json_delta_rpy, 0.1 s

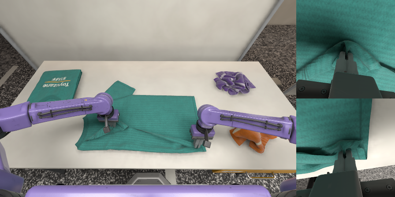R 313 -246 809, -29 1 -96, -2 -100 0, 5. L 421 193 814, 0 0 -100, -1 -100 0, 4. Base. Head 0 54. Camera 123 0 1474, 58 0 -81, 0 -100 0

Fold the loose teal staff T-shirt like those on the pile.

{"right": {"position": {"x": -2.5, "y": 0.1, "z": 2.8}, "rotation": {"roll": 0.0, "pitch": 0.5, "yaw": 0.0}, "grip": 0.06}, "left": {"position": {"x": -4.8, "y": 0.0, "z": 6.4}, "rotation": {"roll": 0.0, "pitch": 1.0, "yaw": 0.0}, "grip": 0.00}}
